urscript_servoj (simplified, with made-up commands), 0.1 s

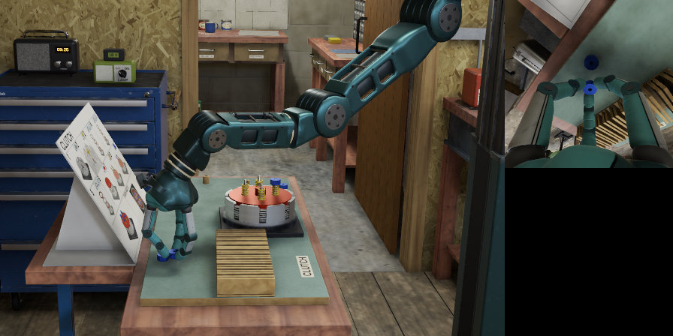R joints -33 51 45 -12 -57 -161, 608 323 49, 0 0 -100, -95 -30 0, 18, tips 0 -15 151, 15 9 151, -16 9 152. Torso joints 704. Base. Camera 440 1655 597, 1 -96 -27, -100 -2 2
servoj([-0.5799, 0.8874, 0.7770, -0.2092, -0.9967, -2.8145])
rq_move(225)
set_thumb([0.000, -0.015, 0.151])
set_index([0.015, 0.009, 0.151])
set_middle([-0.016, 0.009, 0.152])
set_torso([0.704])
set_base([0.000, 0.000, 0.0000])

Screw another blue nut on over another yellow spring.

servoj([-0.5805, 0.8842, 0.7888, -0.2083, -1.0056, -2.8162])
rq_move(250)
set_thumb([0.000, -0.005, 0.147])
set_index([0.003, 0.002, 0.145])
set_middle([-0.003, 0.002, 0.144])
set_torso([0.730])
set_base([0.000, 0.000, 0.0002])
